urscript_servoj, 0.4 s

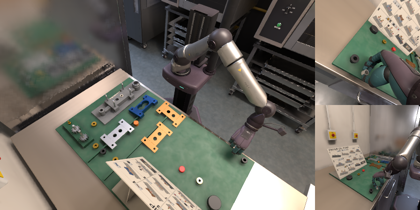R joints -66 44 11 74 -51 62 100, 336 545 41, 0 0 -100, 100 -2 0, 11, tips 15 33 124, 24 58 126, 7 60 125, -10 40 62, -21 39 56. Torso joints 595. Base. Camera 849 449 817, -47 -38 -79, -65 76 2
servoj([-1.1550, 0.7731, 0.1961, 1.2915, -0.8882, 1.0798, 1.7426])
rq_move(226)
set_thumb([0.015, 0.033, 0.124])
set_index([0.024, 0.058, 0.126])
set_middle([0.007, 0.060, 0.125])
set_ring([-0.010, 0.040, 0.062])
set_little([-0.021, 0.039, 0.056])
set_torso([0.595])
set_base([0.000, 0.000, 0.0000])

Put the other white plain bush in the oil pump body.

servoj([-1.0477, 0.5752, 0.1701, 1.5494, -0.8510, 1.0868, 1.8628])
rq_move(255)
set_thumb([0.016, 0.041, 0.122])
set_index([0.023, 0.054, 0.125])
set_middle([0.006, 0.057, 0.124])
set_ring([-0.010, 0.040, 0.060])
set_little([-0.020, 0.039, 0.054])
set_base([0.000, 0.000, -0.0002])
